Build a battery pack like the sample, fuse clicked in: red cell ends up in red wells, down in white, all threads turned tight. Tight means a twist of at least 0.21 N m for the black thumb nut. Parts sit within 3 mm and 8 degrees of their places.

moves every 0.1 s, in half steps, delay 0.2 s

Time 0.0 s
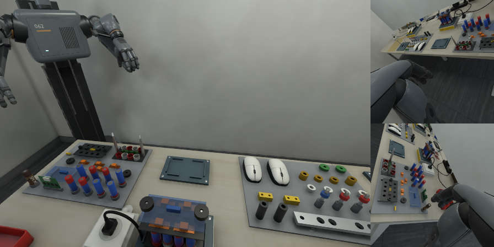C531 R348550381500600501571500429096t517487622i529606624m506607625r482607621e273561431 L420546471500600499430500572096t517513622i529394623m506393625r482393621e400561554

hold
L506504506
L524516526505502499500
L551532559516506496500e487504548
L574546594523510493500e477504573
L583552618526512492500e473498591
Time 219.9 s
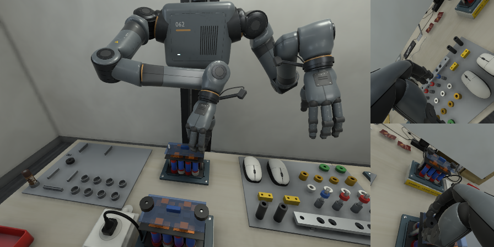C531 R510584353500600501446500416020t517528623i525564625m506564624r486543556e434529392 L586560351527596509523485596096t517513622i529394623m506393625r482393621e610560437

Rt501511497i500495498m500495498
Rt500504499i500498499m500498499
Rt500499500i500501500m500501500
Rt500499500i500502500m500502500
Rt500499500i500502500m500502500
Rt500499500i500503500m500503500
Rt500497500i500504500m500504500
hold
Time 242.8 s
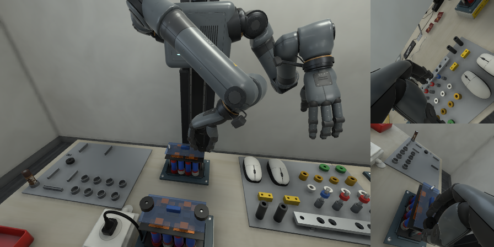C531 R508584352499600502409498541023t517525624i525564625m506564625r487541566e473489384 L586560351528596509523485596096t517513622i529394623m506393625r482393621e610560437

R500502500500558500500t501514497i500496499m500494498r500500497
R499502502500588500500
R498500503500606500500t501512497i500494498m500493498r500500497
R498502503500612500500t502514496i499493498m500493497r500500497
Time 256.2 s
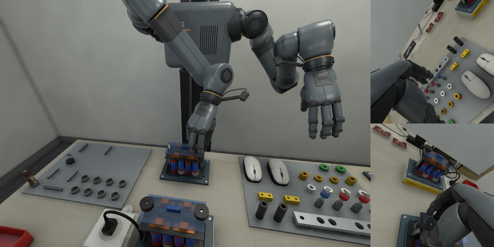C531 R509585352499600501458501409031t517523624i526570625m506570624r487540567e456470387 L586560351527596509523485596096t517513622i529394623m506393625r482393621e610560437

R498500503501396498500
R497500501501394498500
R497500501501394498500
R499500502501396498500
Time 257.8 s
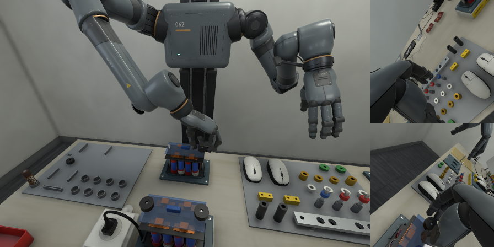C531 R509584354499600501600501492025t517526624i525566625m506568625r487540567e428481390 L586560351528596509523485596096t517513622i529394623m506393625r482393621e610560437

Rm500494499
Rt501515496i499491497m500494497r500500499
Rt503532489i499483495m500488494r500500497
R498500499500502500500t503535487i499482494m500487494
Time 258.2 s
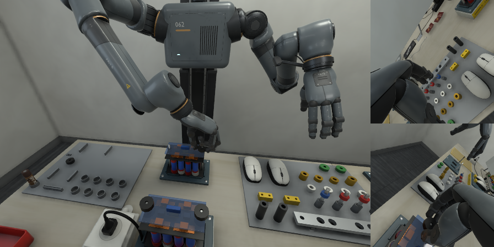C531 R509585353500600502600501492023t517525624i525564625m506563625r487540567e428481390 L586560351528596509523485596096t517513622i529394623m506393625r482393621e610560437

R498498499500512500500t504537485i498481493m500485493r500500497
R501500498500526500500t504540482i498479492m500483492r500500497
R501500498500544500500m500482491r500500497
R499500497500560500500t506542479i498479491m500481490r500500497
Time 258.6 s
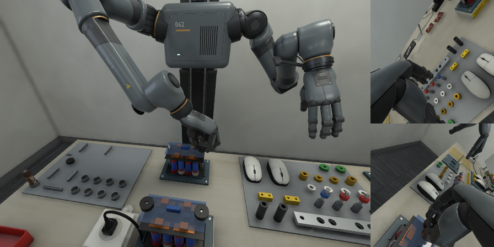C531 R509584354500600502599501485018t517528623i525561625m506564624r487540563e428480390 L586560351528596509523485596096t517513622i529394623m506393625r482393621e610560437

R500502500500570500500t508543479m500480490r500500497
R500502500500572500500m500479489
R499502497499572502500r500501498
R499500497499572502500e546472493
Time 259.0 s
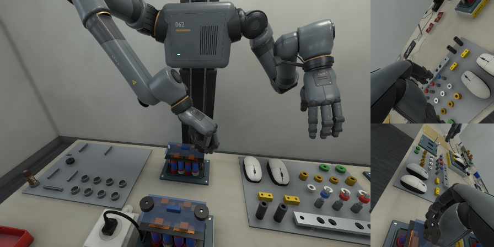C531 R510585354500600503582501443018t514529623i525561625m506564624r487540559e430474391 L586560351528596509523485596096t517513622i529394623m506393625r482393621e610560437

R497502498499566502500
R497502498499558502500t510542479r500501499e522504490
R496500500499538502500
R494500499499516502500
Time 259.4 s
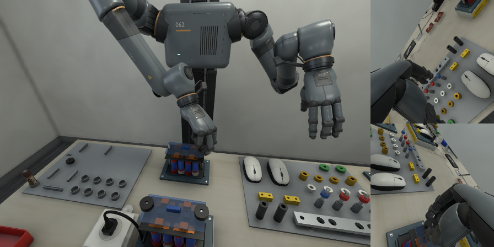C531 R510585353500600502543502410018t513529623i525560624m506565624r487541558e438471389 L586560351527596509522485596096t517513622i529394623m506393625r482393621e610560437

hold
R496502500t511542479r500501499
hold
hold
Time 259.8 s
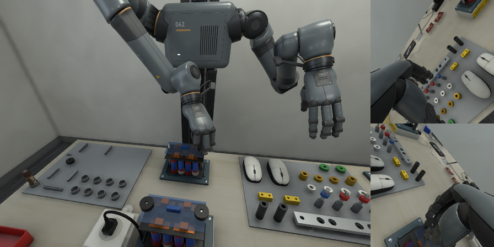C531 R510584353500600502532502405018t514529623i525560624m506565624r487542557e438472389 L586560351527596509522485596096t517513622i529394623m506393625r482393621e610560437

R497502498500504500500
R497502498500508500500
R495502497500514500500
R495502497500518500500
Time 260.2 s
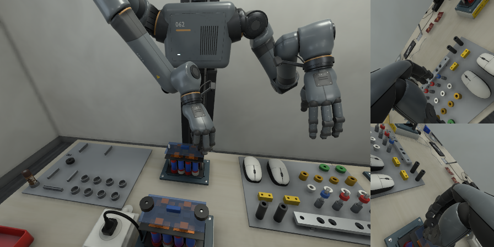C531 R510585353500600502530502405018t515529623i525561625m506564624r486543556e439472389 L586560351527596509523485596096t517513622i529394623m506393625r482393621e610560437

R495502497500522500500
R496502500500522500500
R496502500502522501500t511543478
R496502500502522501500e521498496
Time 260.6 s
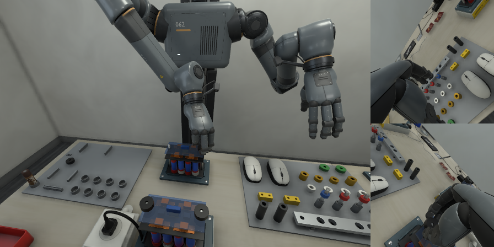C531 R510585353500600502517502401018t515529623i525561625m506564624r486543556e441472388 L586560351527596509523485596096t517513622i529394623m506393625r482393621e610560437

R496502500500522500500
R496502500500522500500
R496502500500522500500
R496502500499522502500
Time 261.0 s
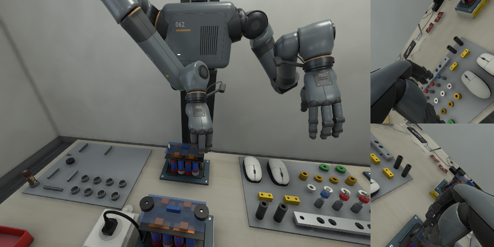C531 R510585353500600502501502400017t517529623i525561625m506564624r486543556e444472387 L586561351527596509523485596096t517513622i529394623m506393625r482393621e610560437

R496502500502516501500
R496502500502510501500
R496502500500508500500
R497502501500506500500
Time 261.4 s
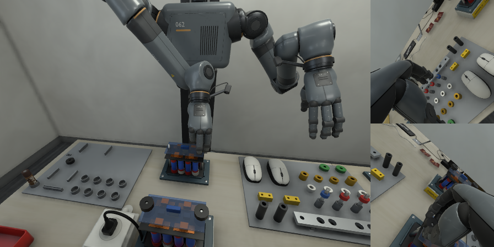C531 R510584353500600502488502401017t517529623i525561625m506564624r486543556e446473387 L586561351527596509523485596096t517513622i529394623m506393625r482393621e610560437

R496502502500506500500
R497500501500500500500
hold
hold
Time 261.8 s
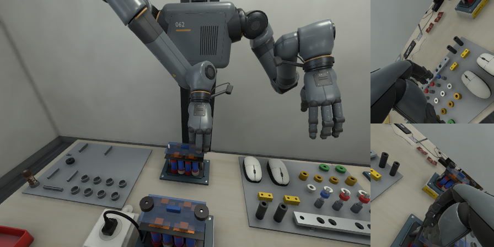C531 R510584353500600501484501401017t517529623i525561625m506564624r486543556e447473386 L586560351527596509523485596096t517513622i529394623m506393625r482393621e610560437

hold
hold
R500500500500500500500
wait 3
Rt508538483i498481492m500480490
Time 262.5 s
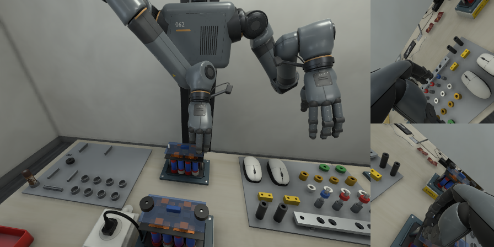C531 R510584353500600501486501401017t517529623i525561625m506564624r486543556e447473386 L586560351527596509523485596096t517513622i529394623m506393625r482393621e610560437

Rt504519494i499491497m500491496
Rt500499500i500501500m500500501
Rm500501500
Rt500499500i500501500m500501500
Rt501499499i500501499m500502499
Rt501498499i500503499m500504499
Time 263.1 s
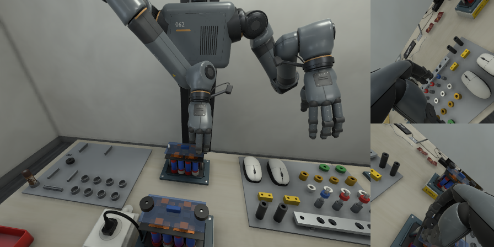C531 R509584353500600501485501401023t517526624i525564625m506566625r486543556e447473386 L586560351527596509523485596096t517513622i529394623m506393625r482393621e610560437

R500498500t500495500i501508500m500506500r500498504
Ri501508500m500503500r500499505
Rt499499500i500505500r500499505
Rt500501500i500501500r500499506
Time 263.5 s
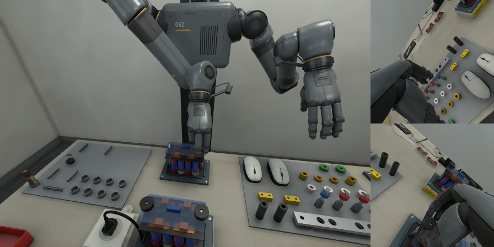C531 R509584353500600501485501401033t517522623i526570625m506571624r487541559e447473387 L586560351528596509523485596096t517513622i529394623m506393625r482393621e610560437

Ri500499500r500499505
Rr500499504
hold
hold
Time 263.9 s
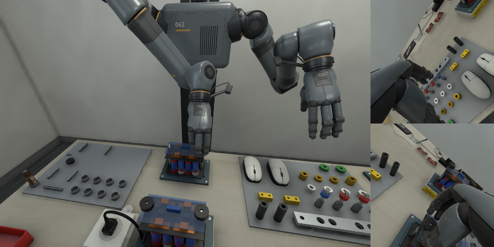C531 R509584353500600501486501401032t517523623i526571624m506571624r487540566e447473387 L586560351528596509523485596096t517513622i529394623m506393625r482393621e610560437

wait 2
R500486500
R500468500
R500470500
hold
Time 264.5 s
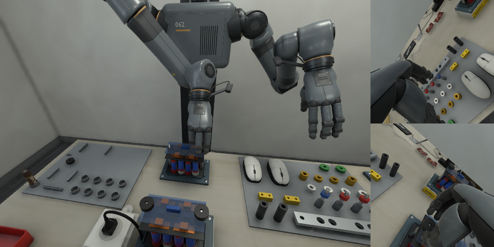C531 R509581353500600501486501401032t517523623i526571624m506571624r487540566e446471387 L586560351528596509523485596096t517513622i529394623m506393625r482393621e610560437

hold
hold
R476494502500486500500
R448488506500472500500e438478526
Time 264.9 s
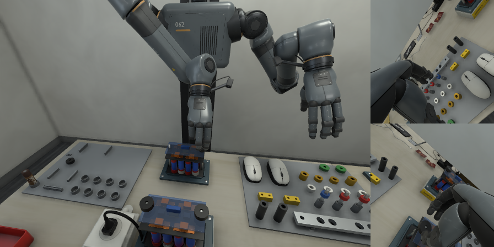C531 R510579353500600501486501401032t517523623i526571624m506571624r487540566e445470388 L586560351528596509523485596096t517513622i529394623m506393625r482393621e610560437

R418498511501460498500e395496539
R398514513501450498500e352530556
R386524515500444500500e341552577
R380526514500442500500e364538593
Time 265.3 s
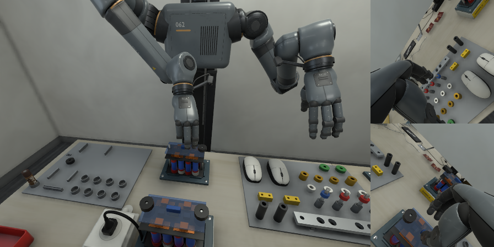C531 R494579354500600502515502401032t517523623i526571624m506571624r487540566e423471396 L586560351527596509523485596096t517513622i529394623m506393625r482393621e610560437

R380524517500440500500
R383524516500440500500
R383524516503442499500
R381524515503442499500
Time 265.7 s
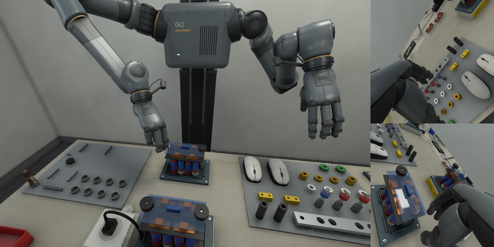C531 R468584358500600501557501418032t517523623i526571624m506571624r487540566e399477416 L586560351527596509523485596096t517513622i529394623m506393625r482393621e610560437

R381524512501440498500e468524549
R382524510500440500500e472540539
R381524512502442501500e477546530
R380524514502442501500e486550512
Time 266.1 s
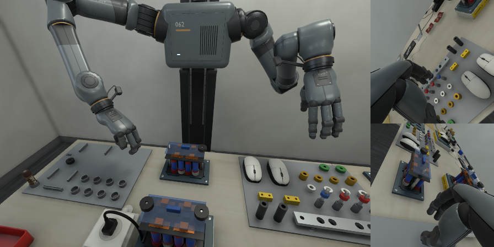C531 R443590361501600501587500451032t517523623i526571624m506571624r487540566e391482428 L586560351527596509523485596096t517513622i529394623m506393625r482393621e610560437

R382522513502442501500e495544492
R384524510502442501500e505538473
R388522507501442498500e512536461
R393520508501444498500
